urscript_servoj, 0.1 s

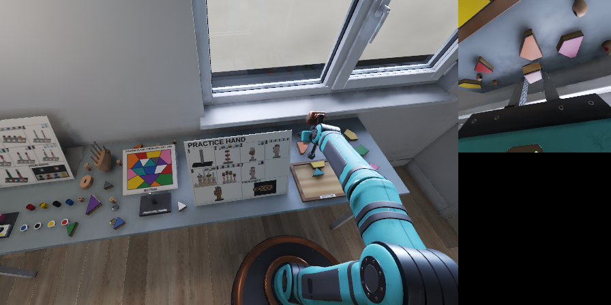R joints 36 -8 127 6 24 -9, 553 -341 94, 52 -32 -79, 52 85 -1, 30. Camera 140 298 898, 51 -26 -82, -45 -89 1
servoj([0.6217, -0.1463, 2.2152, 0.1024, 0.4185, -0.1551])
rq_move(185)

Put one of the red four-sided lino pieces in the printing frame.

servoj([0.6910, -0.1503, 2.2260, 0.5111, 0.4909, -0.7612])
rq_move(191)
